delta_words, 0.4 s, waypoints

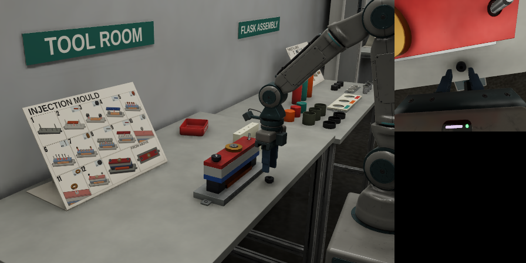R 221 510 1177, 0 100 -1, 60 1 80, 36. Base. Camera 566, 0 32 95, 100 0 0

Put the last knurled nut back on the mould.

R right 2 down 40 ccw 5 B500500500
